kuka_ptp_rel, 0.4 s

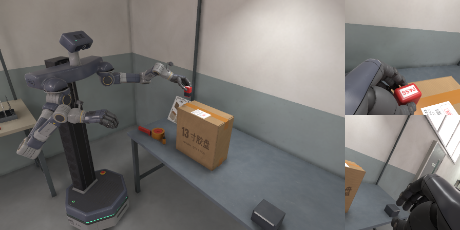R joints 83 56 -55 118 82 -56 1, 485 -258 452, 53 41 -74, 74 19 65, 21, tips 16 29 124, 21 65 126, 4 64 125, -12 65 121, -28 67 109. L joints 47 84 -62 86 34 -80 109, 674 310 481, 70 -28 -66, -41 -91 -5, 24, tips 20 -27 124, 22 -67 126, 4 -65 125, -13 -62 121, -27 -62 109. Torso joints 578. Base. Camera 1100 -1000 996, -33 82 -46, 92 39 2

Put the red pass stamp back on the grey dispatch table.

R: PTP_REL {A1 0.07, A2 -0.09, A3 0.02, A4 -0.25, A5 0.25, A6 -0.01, A7 -0.37}
R: GRIP(21.0)
L: PTP_REL {A1 -0.23, A2 0.09, A3 -0.06, A4 -0.07, A5 -0.08, A6 -0.12, A7 0.11}
L: GRIP(9.2)
SET_base({forward -78.3, left 82.1, turn_left -0.09})
